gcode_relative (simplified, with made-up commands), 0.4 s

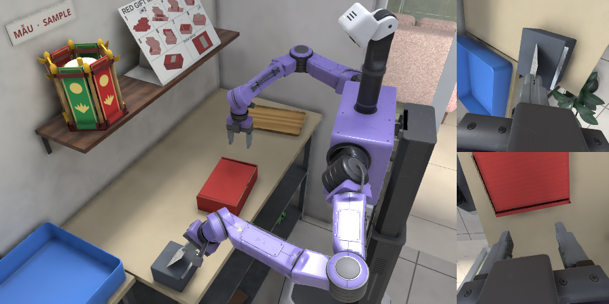R 492 -95 965, 0 0 -100, 100 -5 0, 66. L 477 450 966, 60 -7 -80, -80 9 -60, 0. Base. Camera 76 1105 1947, 28 -72 -63, -94 -34 -3

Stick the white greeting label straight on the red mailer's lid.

T2 G91 G1 X13.3 Y-64.3 Z35.4 A1.2 B9.5 C0.7 S0.0
